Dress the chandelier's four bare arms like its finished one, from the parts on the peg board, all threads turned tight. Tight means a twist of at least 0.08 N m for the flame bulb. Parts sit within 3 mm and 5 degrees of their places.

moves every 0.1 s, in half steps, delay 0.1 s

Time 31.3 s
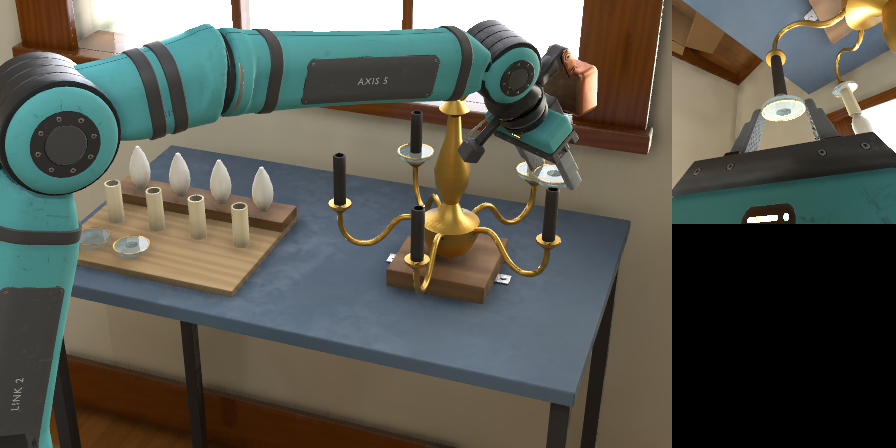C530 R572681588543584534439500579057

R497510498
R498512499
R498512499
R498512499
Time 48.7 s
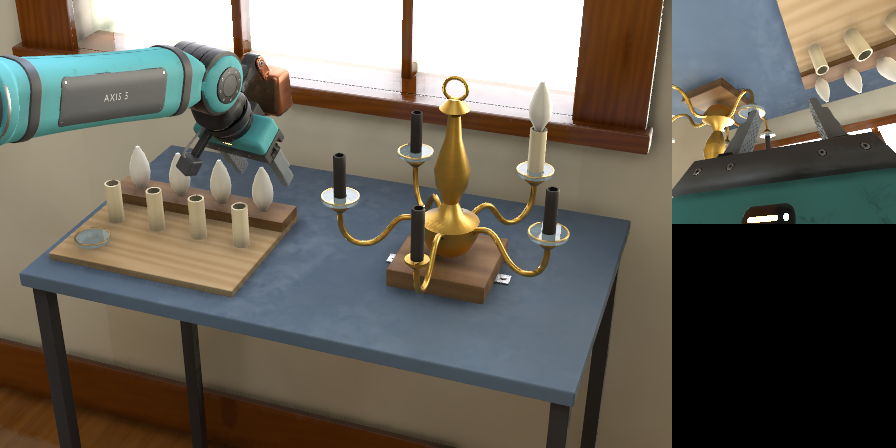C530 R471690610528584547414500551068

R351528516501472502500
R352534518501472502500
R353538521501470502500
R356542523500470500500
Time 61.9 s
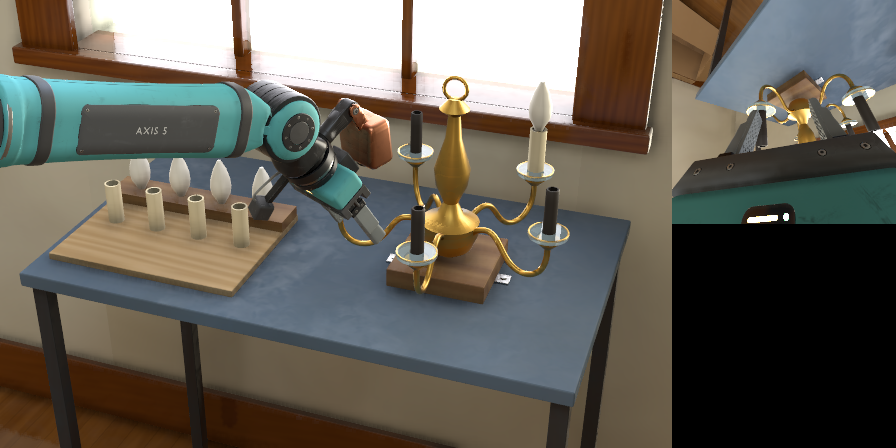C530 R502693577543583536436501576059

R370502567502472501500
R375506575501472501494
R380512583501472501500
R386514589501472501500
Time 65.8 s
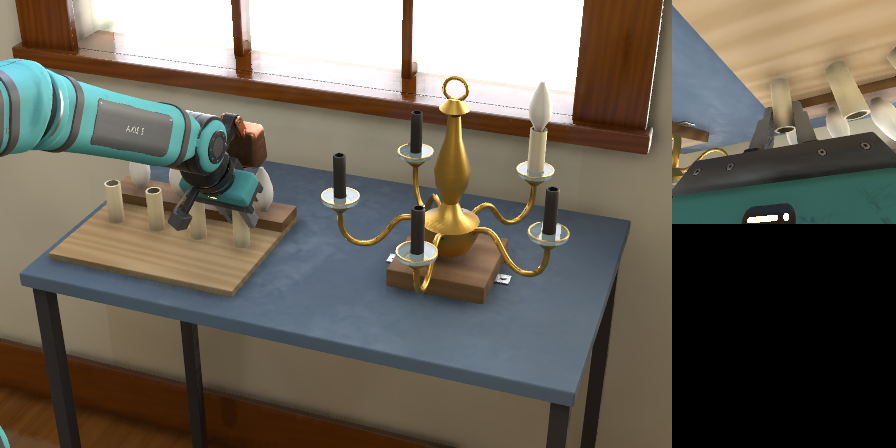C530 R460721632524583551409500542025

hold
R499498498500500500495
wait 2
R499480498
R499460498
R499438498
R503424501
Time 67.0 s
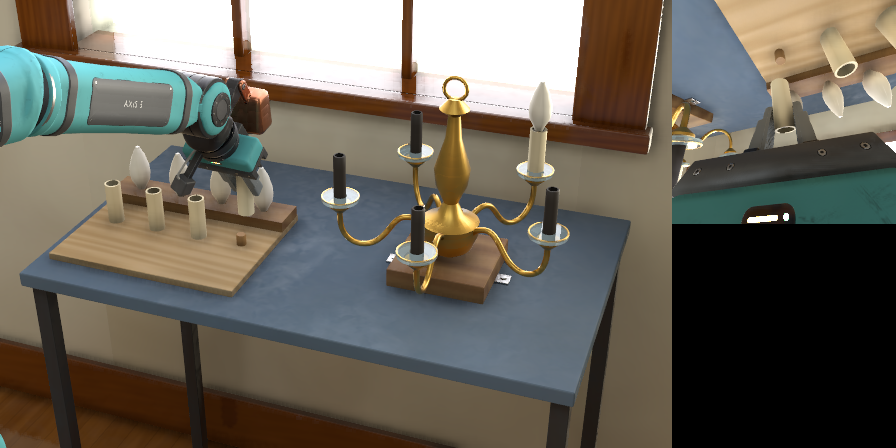C530 R464706633524583551410500544025

R611408535500512500500
R617412537499514498500
R622416538501514497500
R624420539501514497500
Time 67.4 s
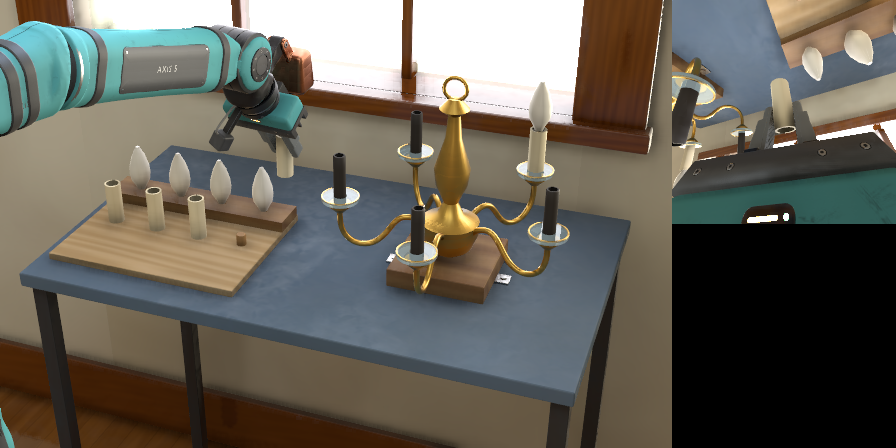C530 R480692639527583549413500549025

R627424540502514499500
R627428540502514499500
R627432541500514500500
R629434540501514497500
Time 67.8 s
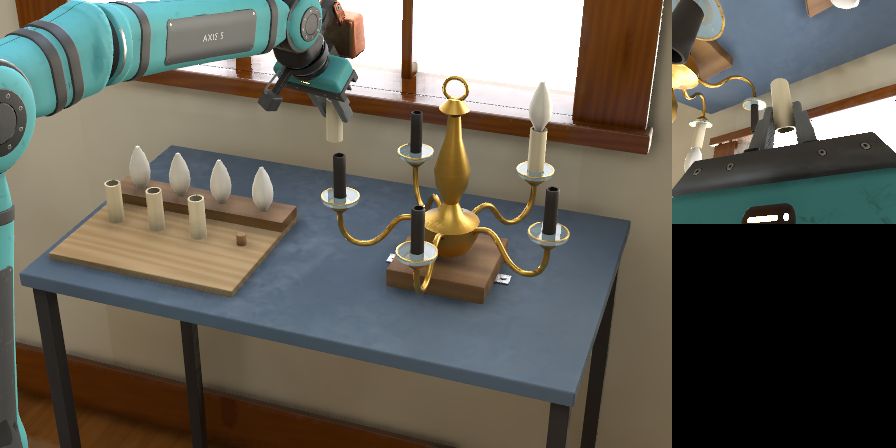C530 R500681645531583547417500555025

R629438541499514498500
R626446541500512497500
R612462537502510499500
R590480529
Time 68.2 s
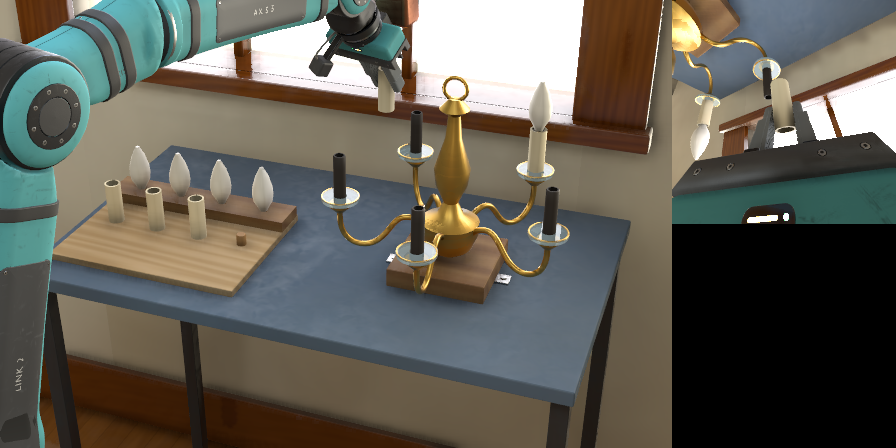C530 R520672652534583544421500561025

R559498517502504499500
R530512509
R510514502
hold
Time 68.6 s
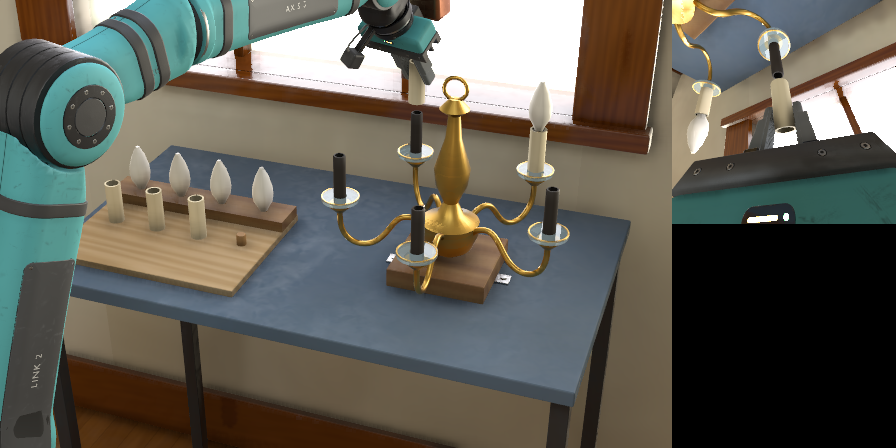C530 R530672655535583544422500563025

hold
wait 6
R496496501
hold
hold
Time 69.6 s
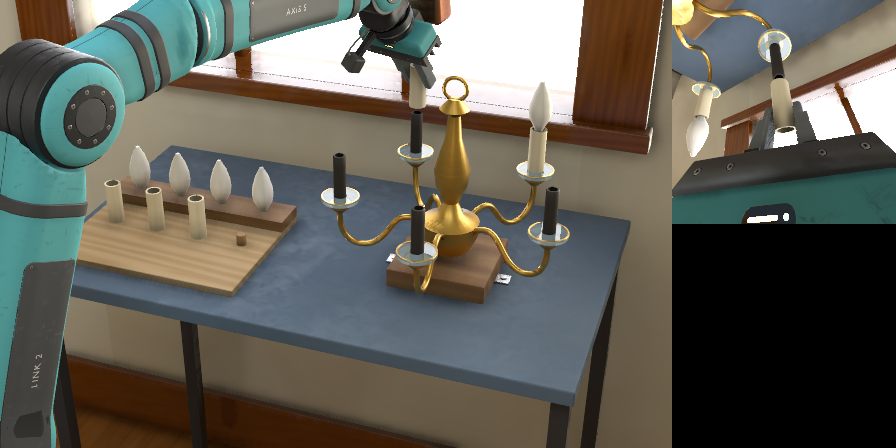C530 R530673655535583544422500563025

R496496498
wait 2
R499498498
R499502498
R499506498
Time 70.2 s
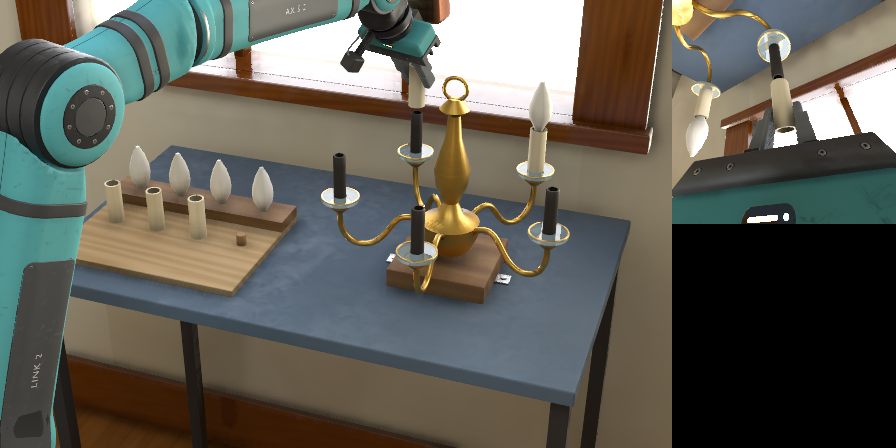C530 R530673655535583544422500563025

R497508497
R497510497
R496512498
R497512500
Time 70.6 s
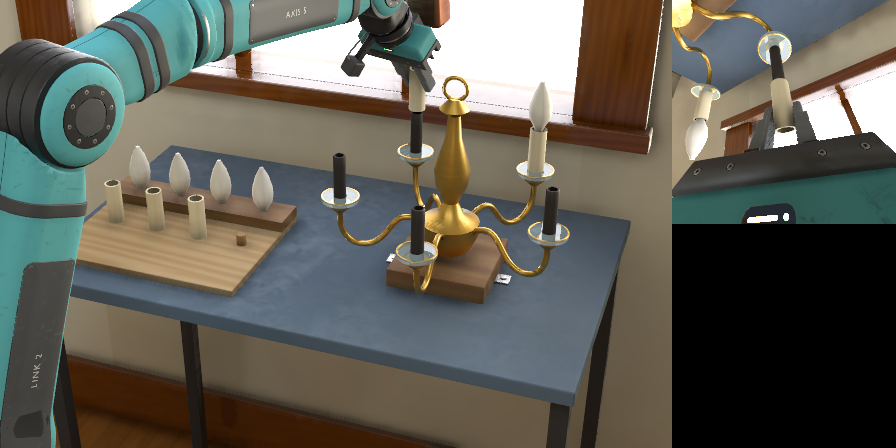C530 R530674655536583544422500563025

R497514500
R499510498
hold
hold
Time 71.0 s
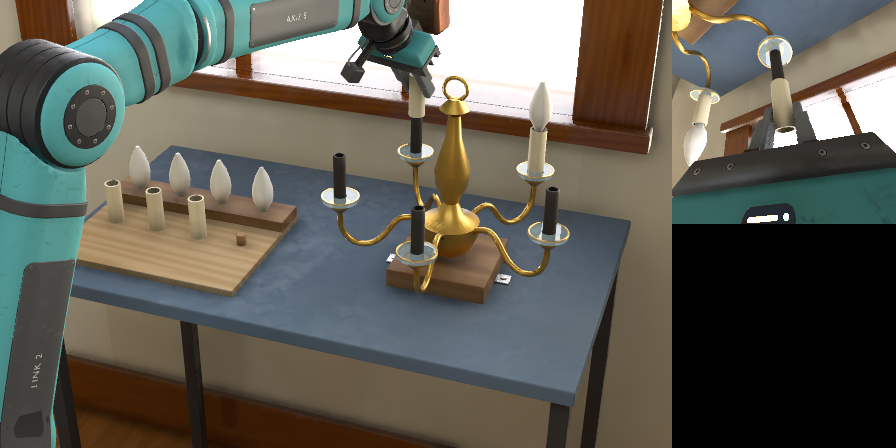C530 R530677655535583544422500563025

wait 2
R497510500
R497526500
R497548500
R497562500
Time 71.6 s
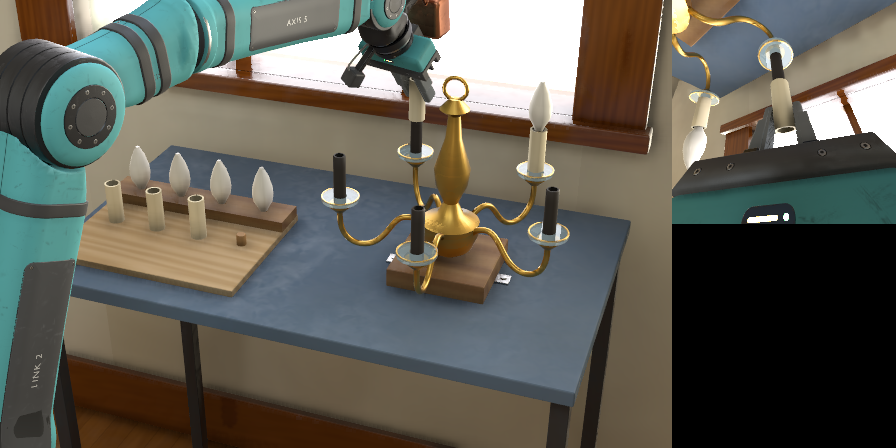C530 R530680655536583544422500563025

R496562498
R496554498
R497542497
R499530498
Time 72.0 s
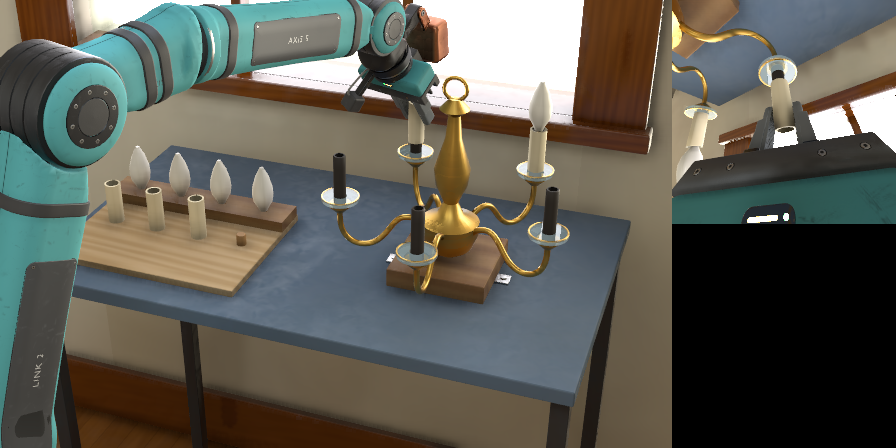C530 R530689655536583544422500563025

R499518498
hold
hold
hold
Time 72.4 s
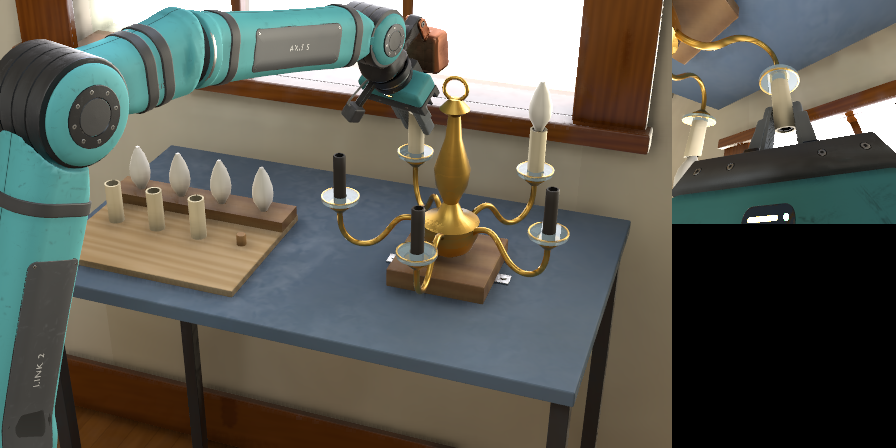C530 R530693655535583544422500563025

R497498500500500500519
hold
hold
hold
hold
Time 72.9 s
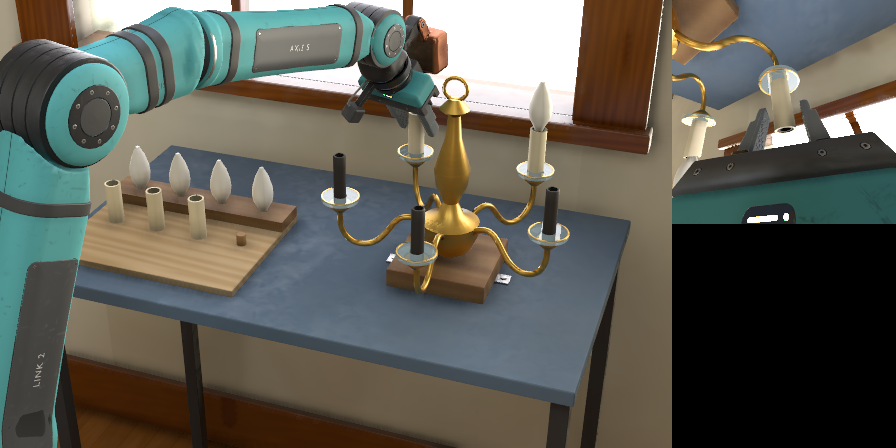C530 R530693655535583544422500563044

hold
R495478494
R490462490
R482444484
R471438480500498500500
R447446473500496500500
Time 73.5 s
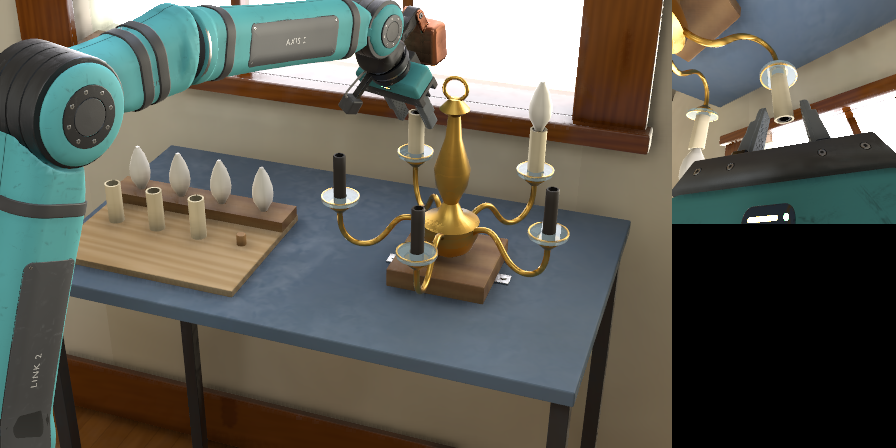C530 R529688654535583544422500563044

R418460466500492500500
R389480460500490500500
R370494457500486500500
R361508455500486500500
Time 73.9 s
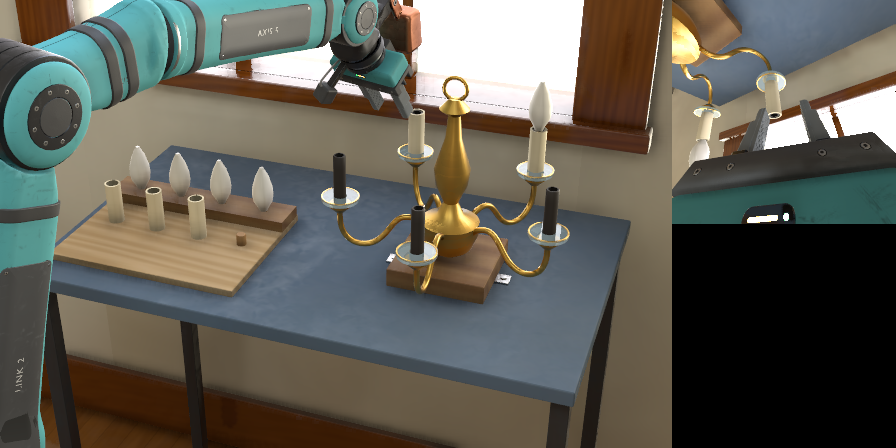C530 R517682649534583545420500560044

R358518455500484500500
R358524458500482500500
R358528458500482500500
R358532460498482501500
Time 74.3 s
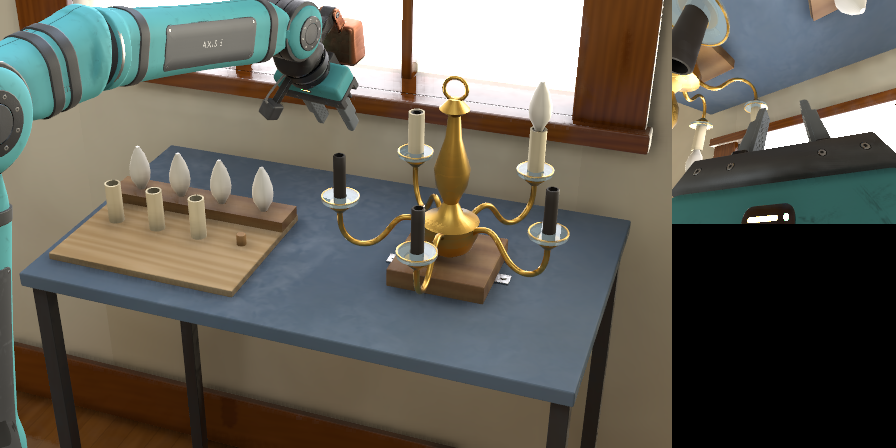C530 R495685642530582548415500553044

R359534459498482501500
R360538460498482501500
R361540462500482500500
R360544464501482502500
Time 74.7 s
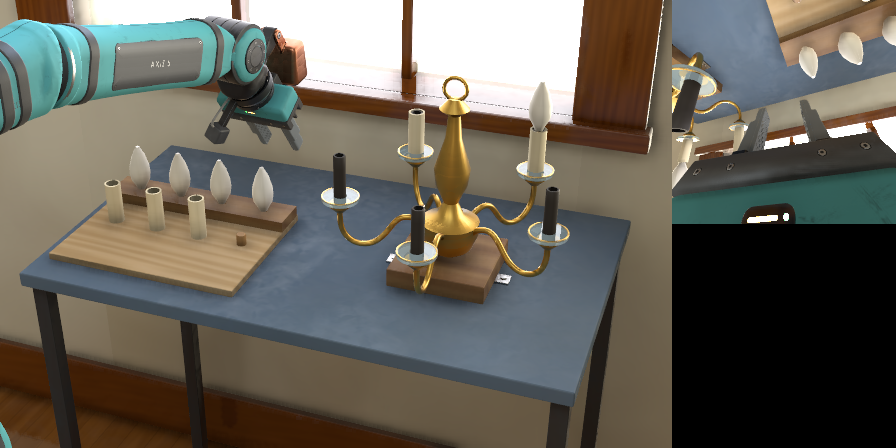C530 R474691636526583550410501544044

R361546465501484502500
R364550467501484502500
R371554473499486503500
R391556481498488501500
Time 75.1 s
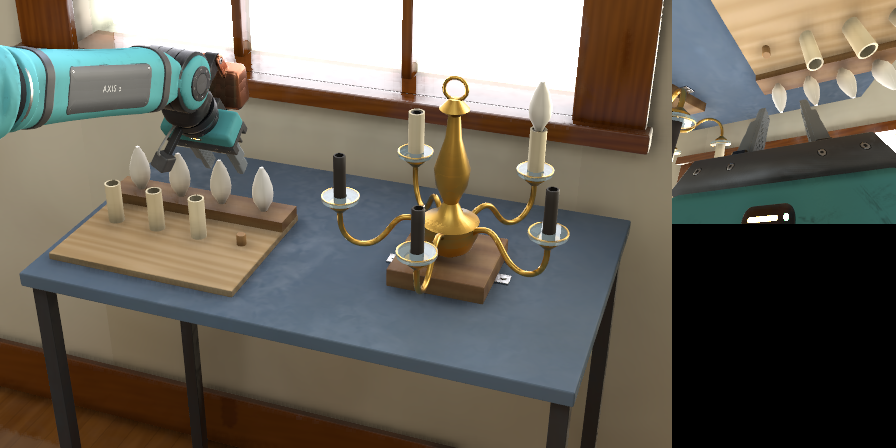C530 R452698631521582553407501537044

R415554490498490501500
R448546502
R475536509501496502500
R492522509
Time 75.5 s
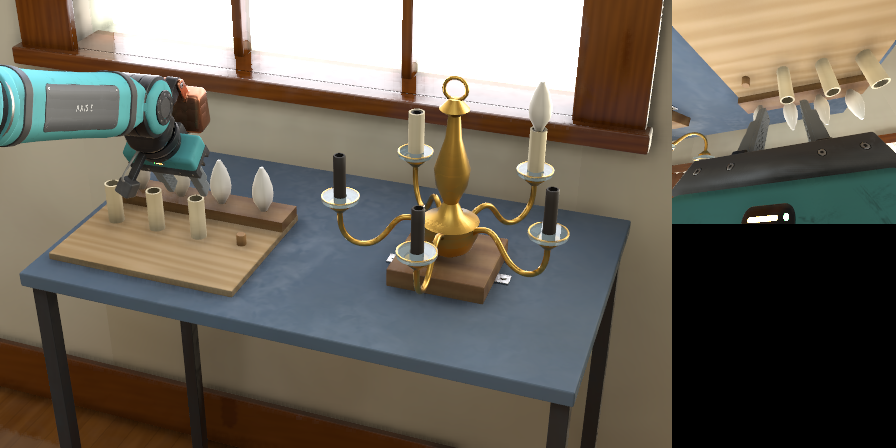C530 R439707630519583553405501532044

R500512506
hold
hold
hold
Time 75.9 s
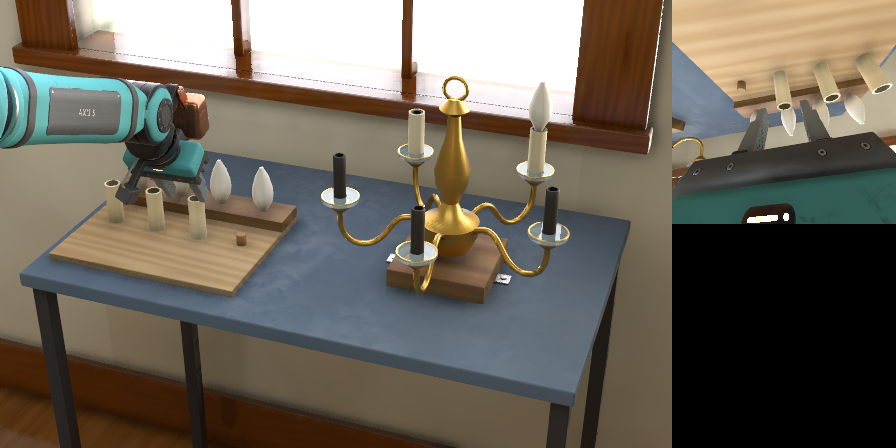C530 R439709631518583553405500531044

hold
hold
hold
hold
R501498497
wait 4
R502508506
R504520511
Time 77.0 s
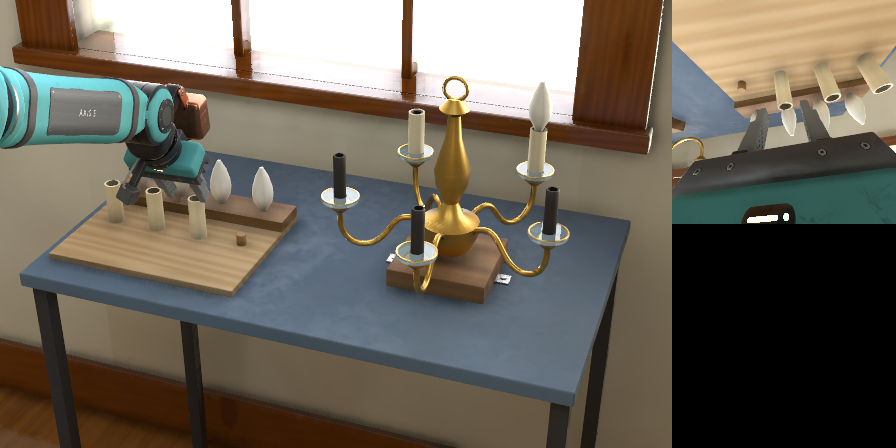C530 R439709631518583553405500531044

R508536523
R510546530
R511548532
R509544528
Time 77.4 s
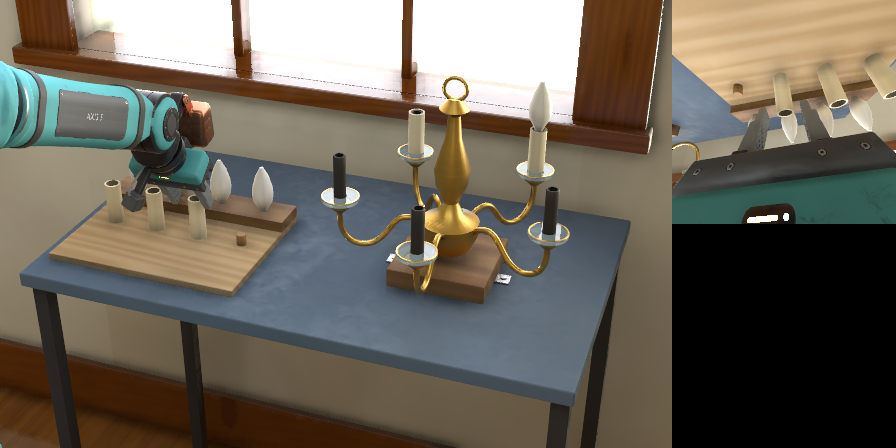C530 R441715635518583553405500531044

R508534523
R506526517
R503516509
R501508504
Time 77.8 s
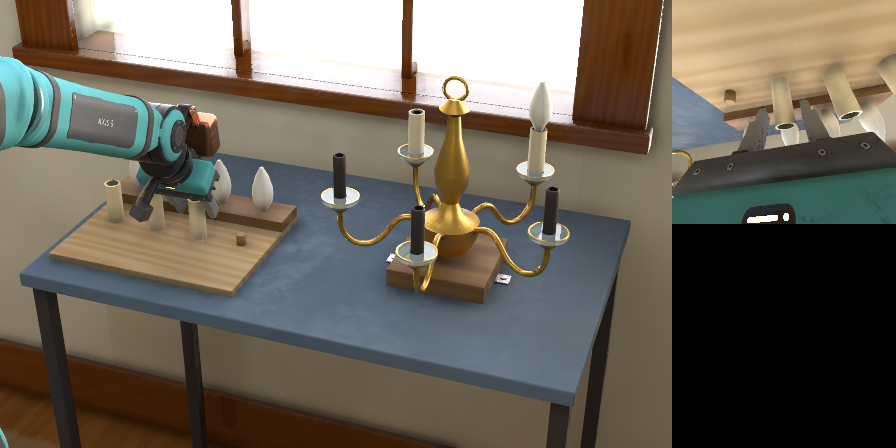C530 R442720638518583553405500531044

hold
R500500500500500500477
hold
hold
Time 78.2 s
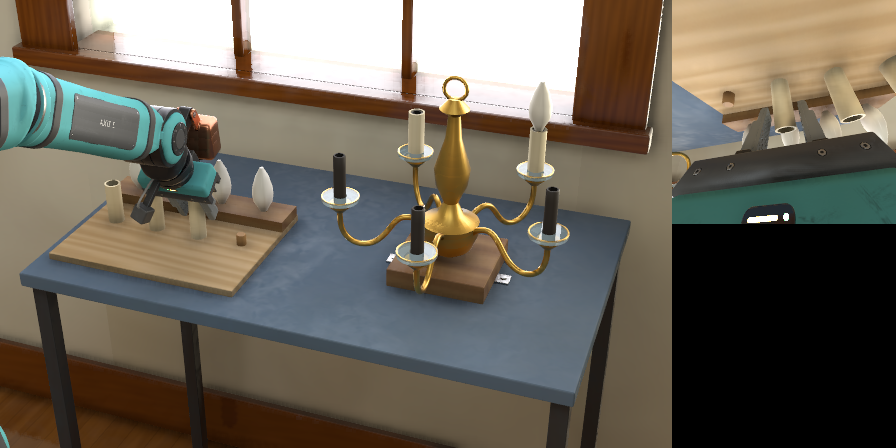C530 R442722639518583553405500531028

hold
R499498498
R499498498502500499495
hold
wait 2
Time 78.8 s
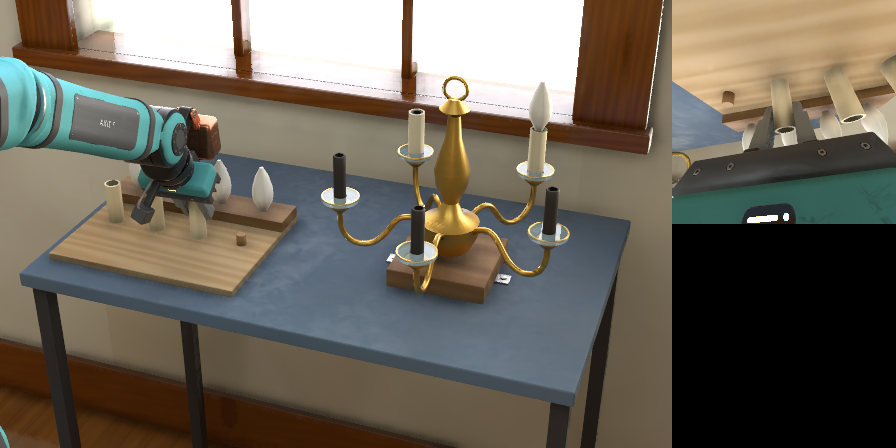C530 R442722639518583554405500531025

R499480498
R499462498
R501438497
R503424495
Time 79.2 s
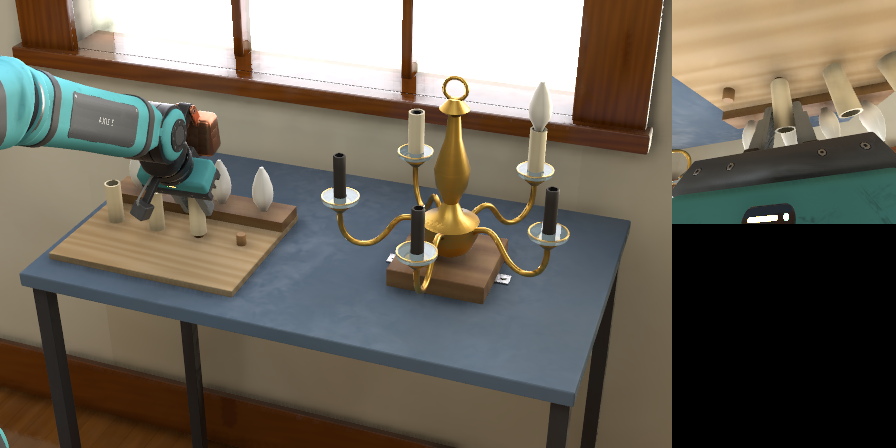C530 R442719639518582554405500531025

R515414482500504500500
R532412464500508500500
R557414443500512500500
R576418427500514500500
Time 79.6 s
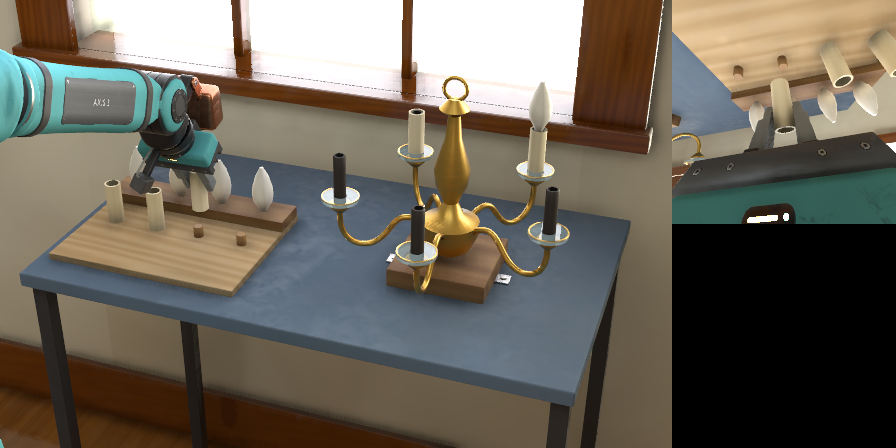C530 R444708637518583553406500533025

R592422420499518498500
R601430416499520498500
R607436417499520498500
R612442418499520498500
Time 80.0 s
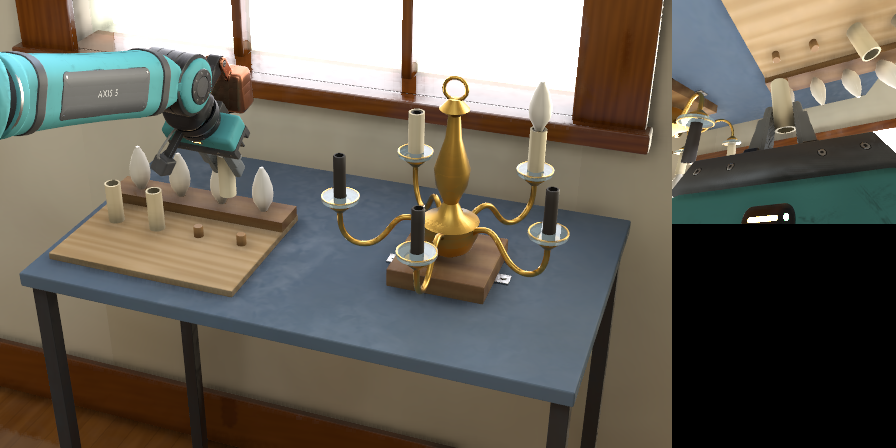C530 R457696626523582552409500540025

R617444420500522500500
R620446423499522498500
R625450428499524498500
R627452431499524498500
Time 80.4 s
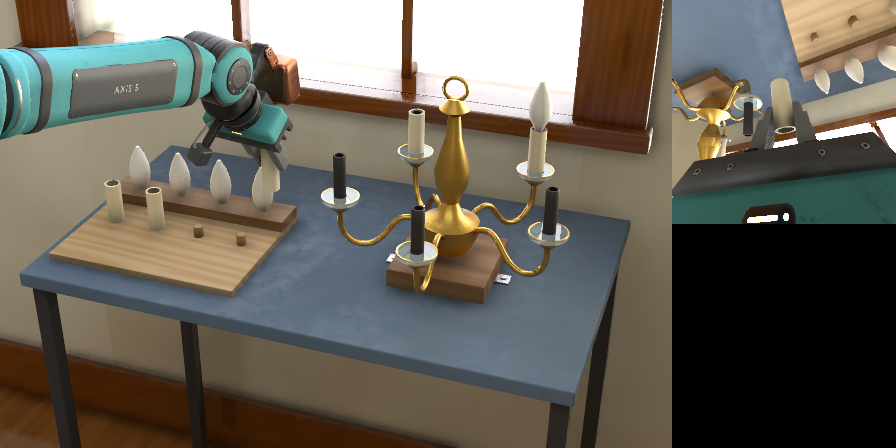C530 R477686612529583549414500551025

R629454434499524498500
R631456437500524500500
R633458442499524498500
R636460445499524498500
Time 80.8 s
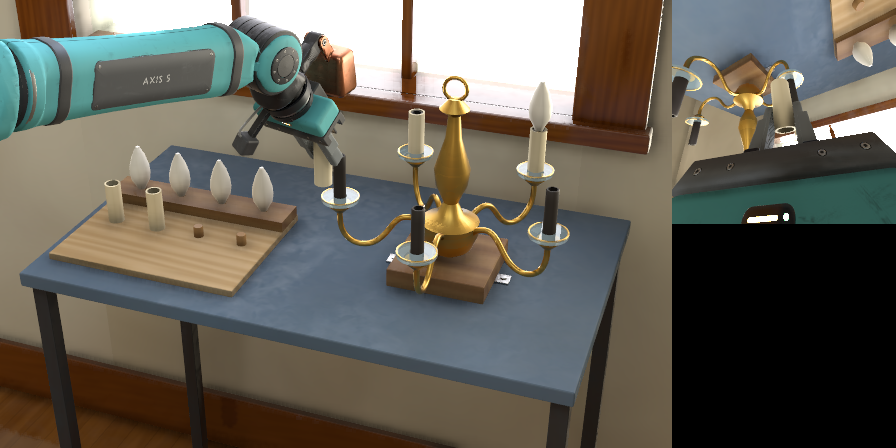C530 R496679603534583545421500562025

R639462449499524498500
R640464454499524498500
R641466458500524500500
R642468462499522499500
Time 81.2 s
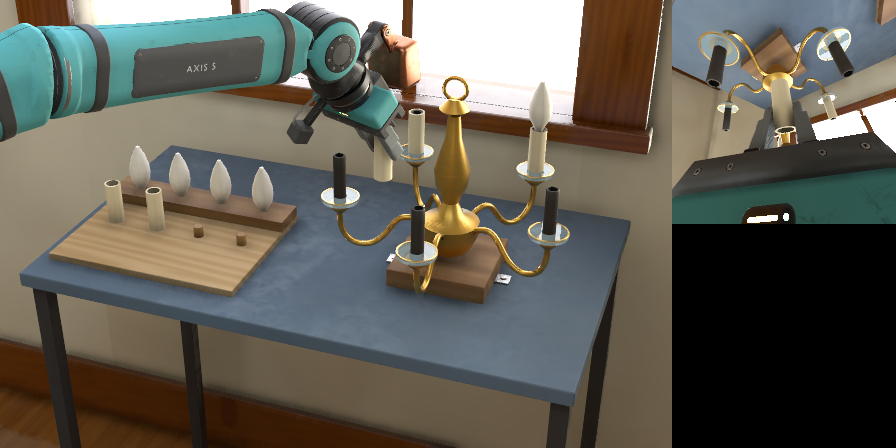C530 R515674596539583540428500570025

R644470466501522499500
R646472470500522497500
R647476476500522497500
R646478482500520497500
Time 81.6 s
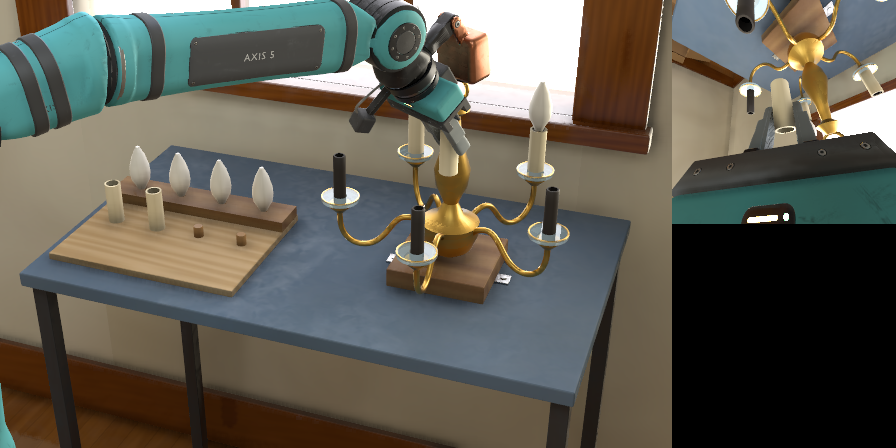C530 R540669590544583535438500579025

R645486488500518497500
R641492493501518498500
R623506497500516500500
R597516501500512500500
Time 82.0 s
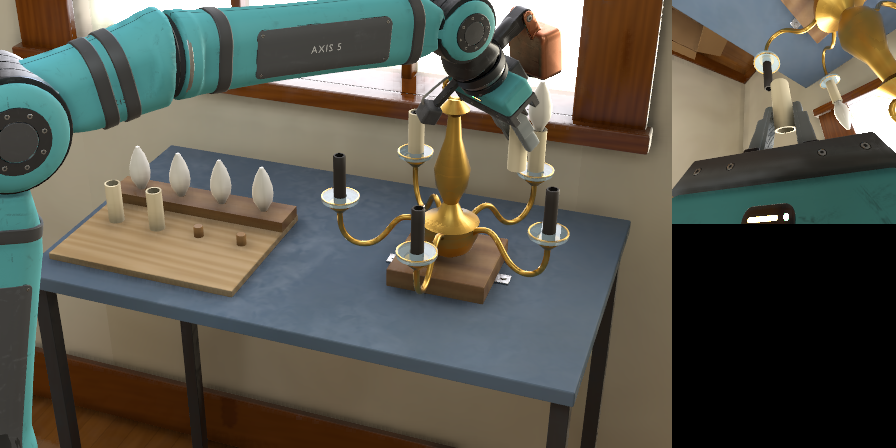C530 R563668588547583530446500584025

R563524501
R531526500501504498500
R510520499
hold
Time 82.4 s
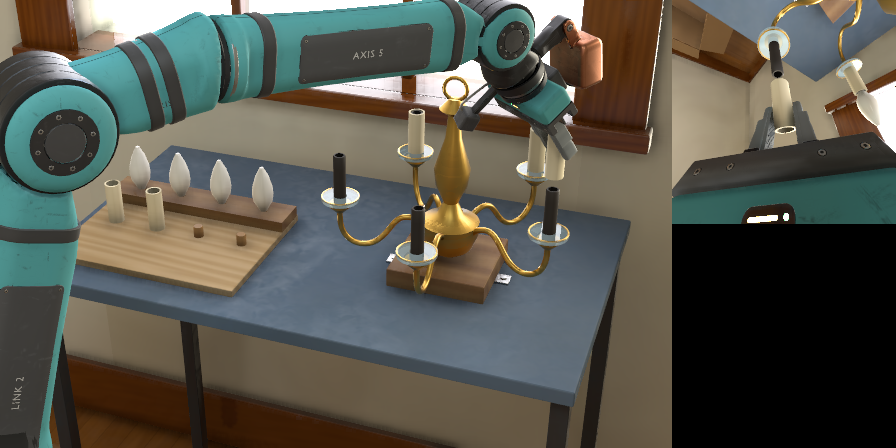C530 R573672588549583528450500587025

hold
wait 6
R496494500
hold
hold
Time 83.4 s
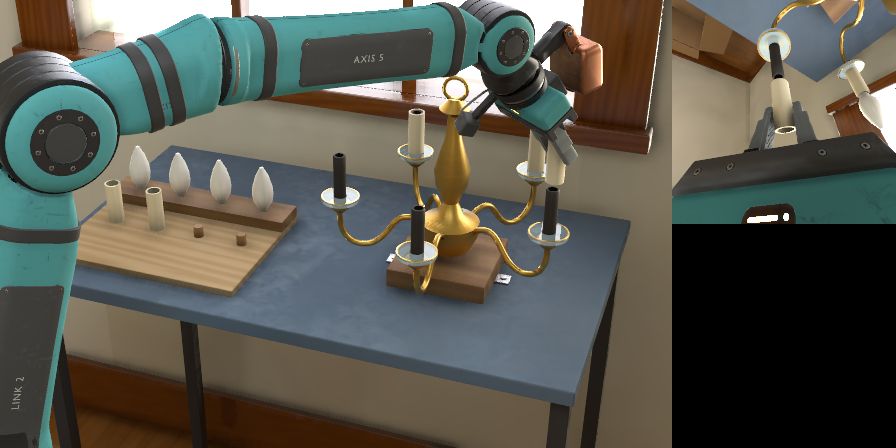C530 R573673588549583528450500587025

R496498500
R496502500498500499500
R496506500
R497510498
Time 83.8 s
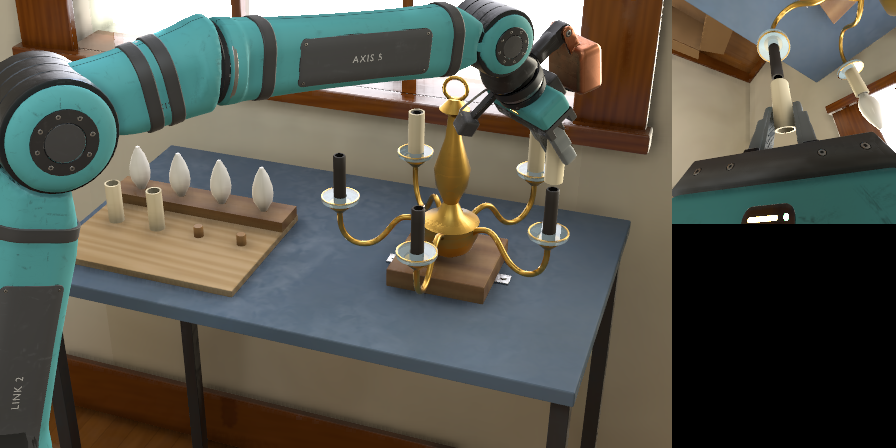C530 R573673589549583528450500587025

R497512498
R497512498
R498512499
R498512499
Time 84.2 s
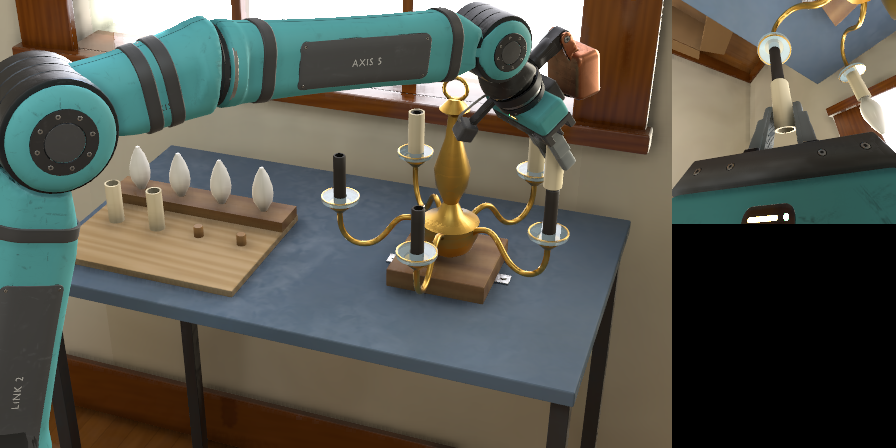C530 R573675589549583528450501587025

R498510499
R497506498
hold
hold
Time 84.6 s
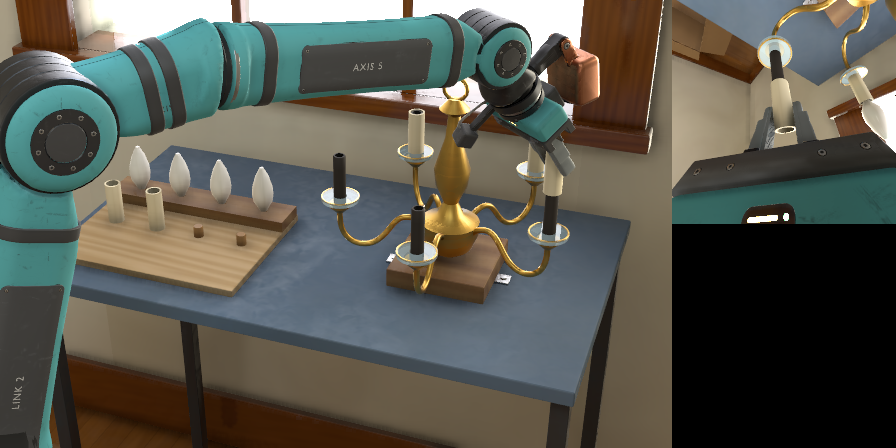C530 R573677589549583527450501587025

hold
R498510499
R498526499
R498548499
R498560499
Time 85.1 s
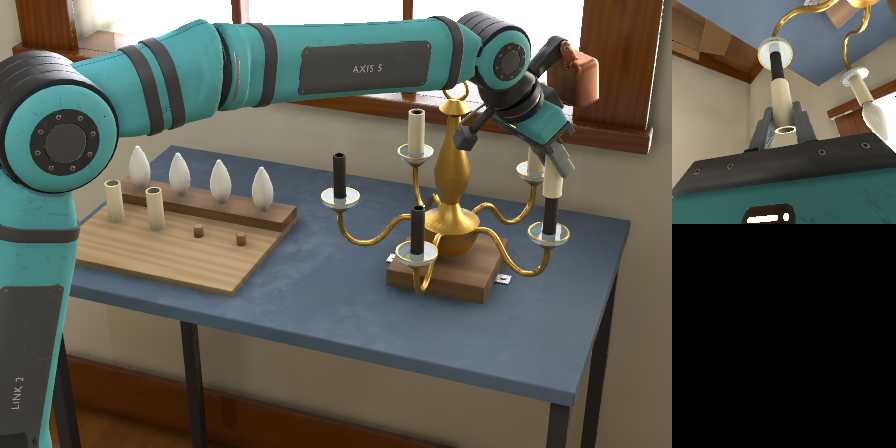C530 R573678589549583528450501587025

R497562498
R497554498
R497542498
R497530498
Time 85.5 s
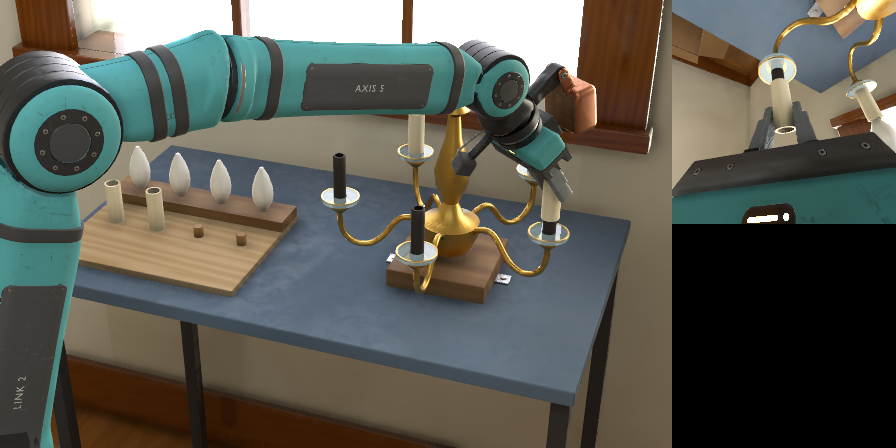C530 R573688589549583528450501587025

hold
hold
R498500499
hold
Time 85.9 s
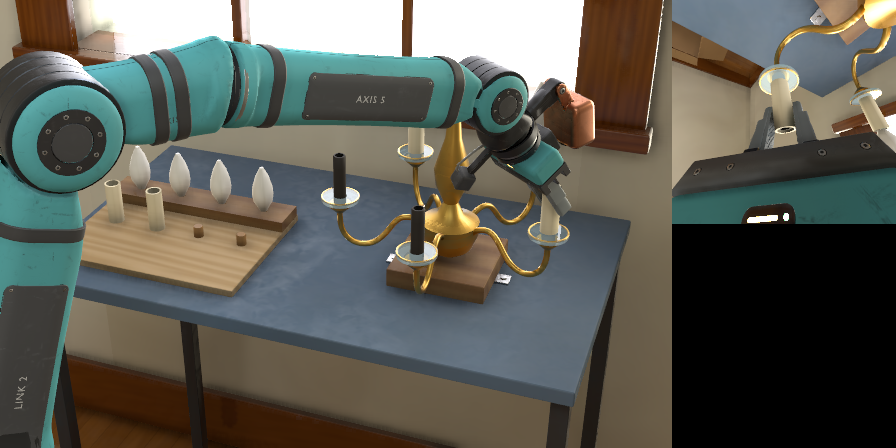C530 R573692588549583528450501587025

hold
hold
R498496499500500500519
hold
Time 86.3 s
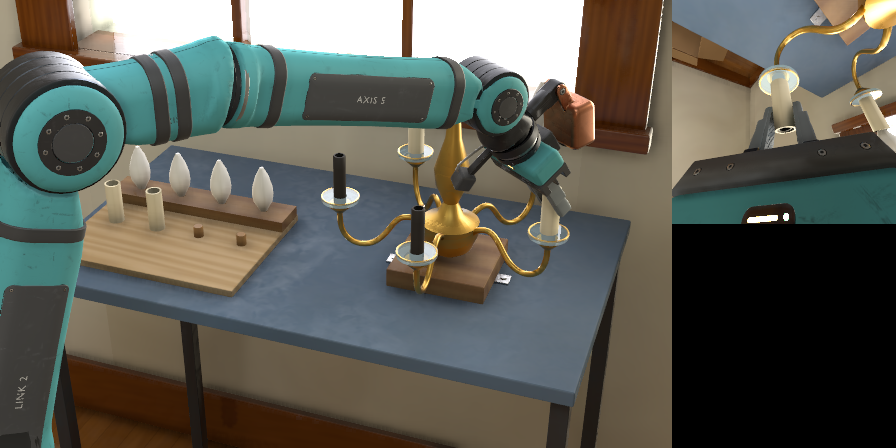C530 R573693588549583528450501587027

hold
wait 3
R491478495
R485460494
R473438491500498500500
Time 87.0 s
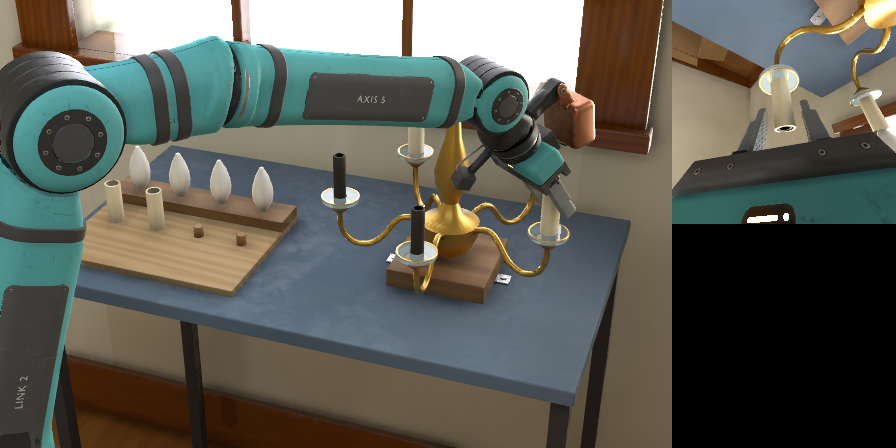C530 R573692588549583527450501587044

R459428491500496500500
R429432491500492500500
R400442497500488500500
R371458502500484500500
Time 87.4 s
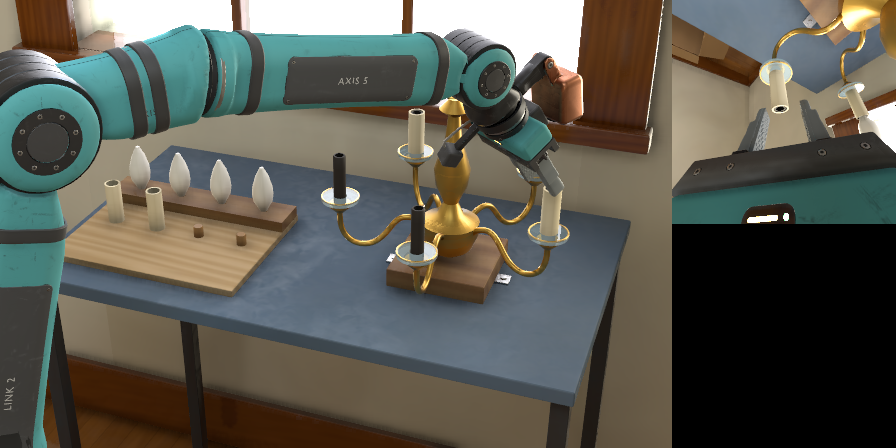C530 R566682587548583529448501586044

R357472508500482500500
R350486515500480500500
R347494519502478501500
R346500522502476501500
